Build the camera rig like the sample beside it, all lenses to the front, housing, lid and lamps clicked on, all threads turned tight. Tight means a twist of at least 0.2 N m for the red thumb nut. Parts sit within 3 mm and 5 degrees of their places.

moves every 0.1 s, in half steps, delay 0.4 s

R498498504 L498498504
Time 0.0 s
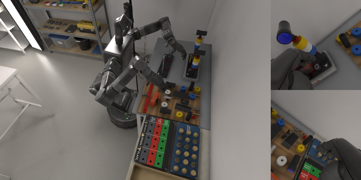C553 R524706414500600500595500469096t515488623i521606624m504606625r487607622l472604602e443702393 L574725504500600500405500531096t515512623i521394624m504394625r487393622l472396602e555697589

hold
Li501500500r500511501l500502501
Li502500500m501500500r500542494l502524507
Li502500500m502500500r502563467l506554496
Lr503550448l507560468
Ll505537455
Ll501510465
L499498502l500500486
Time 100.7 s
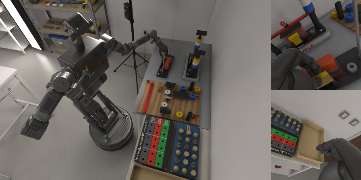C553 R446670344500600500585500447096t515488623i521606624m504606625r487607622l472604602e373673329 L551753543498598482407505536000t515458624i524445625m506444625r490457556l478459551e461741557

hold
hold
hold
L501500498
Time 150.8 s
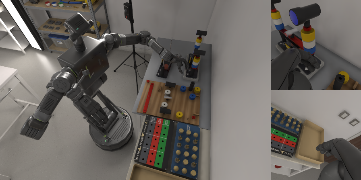C553 R446670344500600500585500447096t515488623i521606624m504606625r487607622l472604602e372673329 L586732473542583463433500426048t515485624i524422625m506422625r490460566l478461559e508701543

L529548483
L516528495499498497500
L504508500
hold
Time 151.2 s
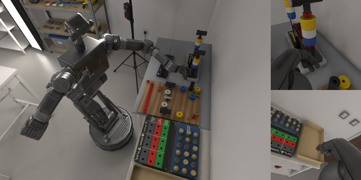C553 R446670344500600500585500447096t515488623i521606624m504606625r487607622l472604602e372673329 L593744467551583476457500410048t515485624i524422625m506422625r490460566l478461559e513708522

L499496502500500500500
hold
L500500500
L505508498
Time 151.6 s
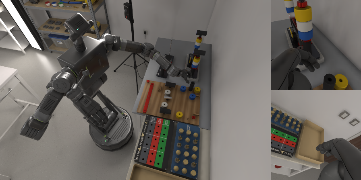C553 R446670344500600500585500447096t515488623i521606624m504606625r487607622l472604602e372673329 L597749465552582477459500409048t515485624i524422625m506422625r490460566l478461559e513711516

L513518495e502498483
L519528494
L524534492
L523538489
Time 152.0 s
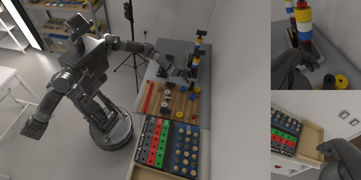C553 R446670344500600500585500447096t515488623i521606624m504606625r487607622l472604602e372673329 L597749465552582477459500409048t515485624i524422625m506422625r490460566l478461559e513711516

L520532492
L516524495
L511516496
L504506500
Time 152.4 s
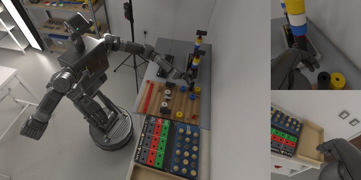C553 R446670344500600500585500447096t515488623i521606624m504606625r487607622l472604602e372673329 L601756463552582477459500409048t515485624i524422625m506422625r490460566l478461559e514712511

L500500500
hold
L499498502
hold
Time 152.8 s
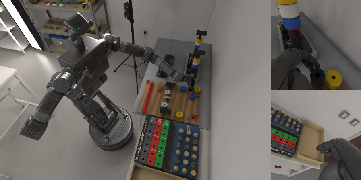C553 R446670344500600500585500447096t515488623i521606624m504606625r487607622l472604602e372673329 L605761462552582477459500409048t515485624i524422625m506422625r490460566l478461559e513713505

Le496510496
Le489524490
Le485534486
Le484534483
Le483532480
Le482530478
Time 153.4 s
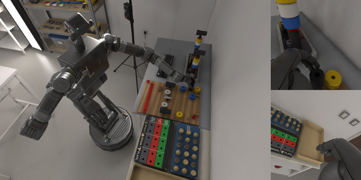C553 R446670344500600500585500447096t515488623i521606624m504606625r487607622l472604602e372673329 L605761462552582477459500409048t515485624i524422625m506422625r490460566l478461559e513714504

Le482528478
Le481528475
Le480526472
Le481524471
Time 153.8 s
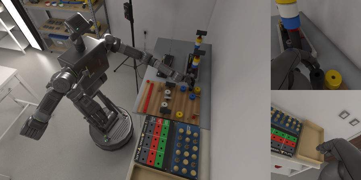C553 R446670344500600500585500447096t515488623i521606624m504606625r487607622l472604602e372673329 L605761462552582477459500409048t515485624i524422625m506422625r490460566l478461559e509721501

Le480520468
Le481518466
hold
hold
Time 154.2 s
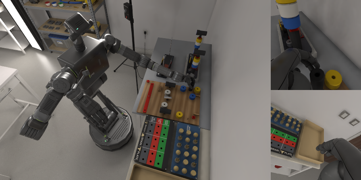C553 R446670344500600500585500447096t515488623i521606624m504606625r487607622l472604602e372673329 L605761462552582477459500409048t515485624i524422625m506422625r490460566l478461559e505726496

L499498502
hold
hold
Lt500498500i500501500m500501500
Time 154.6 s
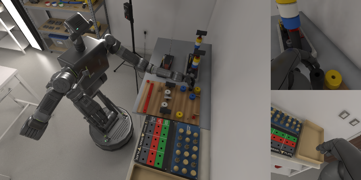C553 R446670344500600500585500447096t515488623i521606624m504606625r487607622l472604602e372673329 L605761462552582477459500409048t515485624i524422625m506422625r490460566l478461559e502730491

Lt500495500i500505500m500504500
hold
Lt500496500m500504500
Lt500496500i500504500m500504500
Lt500496500m500504500
Lt500496500i500503500m500504500
Lt500496500i500503500m500504500
